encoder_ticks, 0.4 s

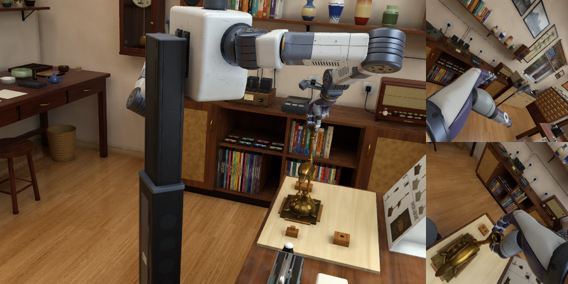R joints 101 53 -123 124 79 -30 5, 422 -112 331, 0 0 -100, 36 93 0, 23, tips 14 28 124, 24 65 125, 6 67 125, -10 43 56, -22 42 51. L joints -29 12 86 130 102 -67 43, 265 492 532, 79 -59 -14, -60 -80 -4, 96, tips 15 12 123, 21 -106 124, 4 -106 125, -13 -107 122, -28 -104 102. Torso joints 886. Base. Camera -566 -1277 782, 42 84 -34, 90 -43 6
3197,2647,649,3463,2942,1711,2102,23,14,28,124,24,65,125,6,67,125,-10,43,56,-22,42,51,1713,2187,3022,3532,3213,1281,2534,96,15,12,123,21,-106,124,4,-106,125,-13,-107,122,-28,-104,102,886,0,0,2048

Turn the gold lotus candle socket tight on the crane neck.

3191,2639,661,3427,3124,1703,1848,8,20,53,115,22,54,121,6,53,120,-10,43,56,-21,41,51,1714,2187,3023,3532,3214,1280,2533,96,15,12,123,21,-106,124,4,-106,125,-13,-107,122,-28,-104,102,887,0,0,2048
